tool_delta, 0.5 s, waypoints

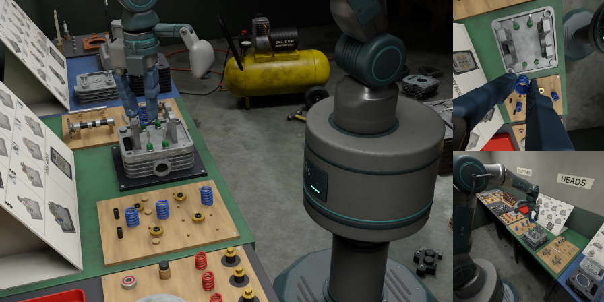R -173 481 970, 0 100 0, 98 0 -21, 23. Base. Camera 635, -2 51 86, 100 4 0

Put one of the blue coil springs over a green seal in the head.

R587455497500500539492 B500500500
